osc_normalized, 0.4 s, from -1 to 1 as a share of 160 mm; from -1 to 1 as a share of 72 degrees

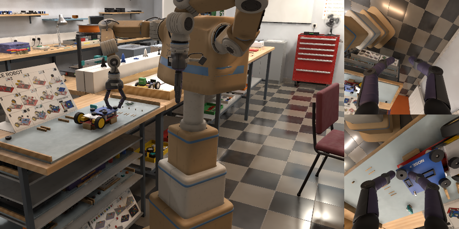R 251 -343 87, 1 -1 -100, 100 -9 1, 28, tips 0 -23 146, 0 22 147. L 308 307 301, 0 0 -100, 63 78 0, 31, tips 0 24 146, 0 -23 147. Base. Camera 907 1163 588, -53 -79 -32, -83 55 2

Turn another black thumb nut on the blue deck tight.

[0.004, -0.008, 0.037, 0.001, 0.001, 0.231, 0.52, 0.000, -0.007, 0.000, 0.000, 0.000, 0.000, 0.000, 0.000, 0.000, 0.000, 0.000, 0.000, 0.51, 0.000, 0.000, 0.000, 0.000, 0.000, 0.000, 0.000, 0.000, 0.000]
